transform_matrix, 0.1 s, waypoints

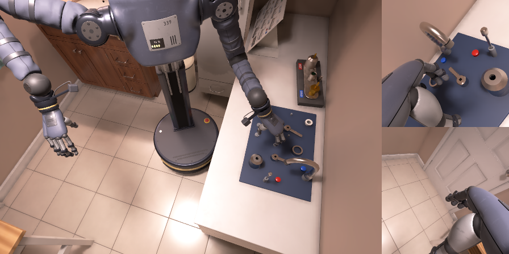R 351 -409 323, 0 0 -100, 100 0 0, 96, tips 15 -12 123, 21 106 124, 4 106 125, -13 107 122, -28 104 102. L 447 350 131, 0 0 -100, -79 -62 0, 67, tips 15 -6 124, 24 -88 126, 6 -88 125, -10 -40 66, -22 -39 59. Base. Camera 800 0 1011, -49 3 -87, 21 97 -8
right matrix: 0.000 1.000 0.000 0.351 1.000 0.000 0.000 -0.409 0.000 0.000 -1.000 0.323; gripper: 0.096; thumb: 0.015 -0.012 0.123; index: 0.021 0.106 0.124; middle: 0.004 0.106 0.125; ring: -0.013 0.107 0.122; little: -0.028 0.104 0.102
left matrix: 0.618 -0.786 -0.004 0.447 -0.786 -0.618 0.002 0.350 -0.004 0.002 -1.000 0.131; gripper: 0.067; thumb: 0.015 -0.006 0.124; index: 0.024 -0.088 0.126; middle: 0.006 -0.088 0.125; ring: -0.010 -0.040 0.066; little: -0.022 -0.039 0.059
base: 0.000 0.000 0.000

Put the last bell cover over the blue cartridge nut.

left matrix: 0.520 -0.854 0.001 0.495 -0.854 -0.520 -0.004 0.299 0.004 0.002 -1.000 0.120; ring: -0.010 -0.041 0.065; little: -0.021 -0.039 0.059
base: 0.000 0.000 0.001
